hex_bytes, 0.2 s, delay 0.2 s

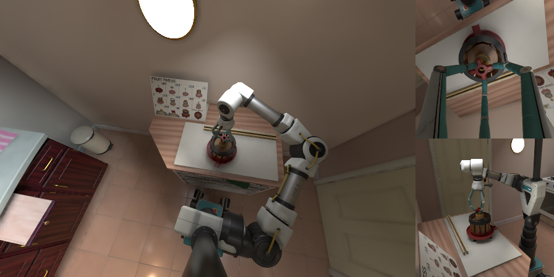R 88 715 366, 2 100 1, -44 0 90, 42, tips 0 -28 199, 23 14 199, -25 14 199. Base. Camera 947, 0 90 45, 100 0 0

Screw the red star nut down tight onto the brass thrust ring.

7F28027FF8108139D7D778008008008017F2801800800800800800800
